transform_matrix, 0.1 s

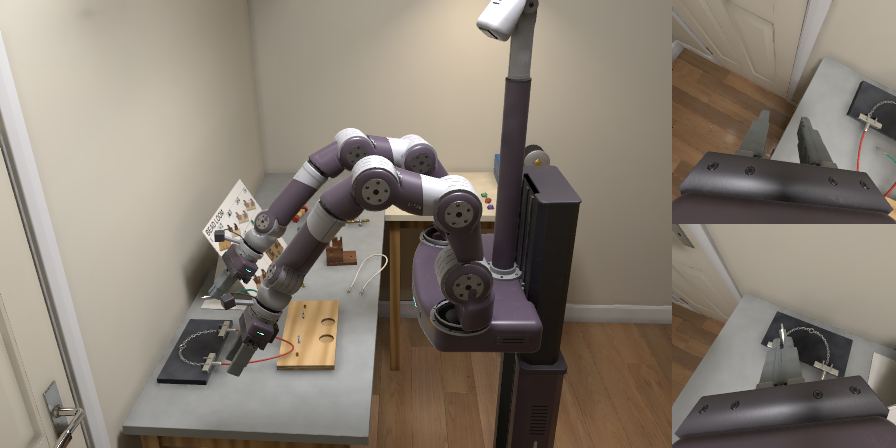R 646 2 221, 64 24 -73, 48 -87 13, 3. L 545 261 206, 52 21 -82, 30 -95 -6, 41. Base. Camera 226 1294 1021, 8 -90 -43, -100 -7 -4
right matrix: 0.600 0.479 0.641 0.646 0.435 -0.868 0.240 0.002 0.671 0.135 -0.729 0.221; gripper: 0.003
left matrix: 0.799 0.296 0.524 0.545 0.213 -0.953 0.214 0.261 0.563 -0.059 -0.825 0.206; gripper: 0.041
base: 0.000 0.000 0.000

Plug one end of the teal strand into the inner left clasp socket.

right matrix: 0.643 0.354 0.679 0.633 0.323 -0.929 0.179 0.007 0.694 0.105 -0.712 0.178; gripper: 0.000
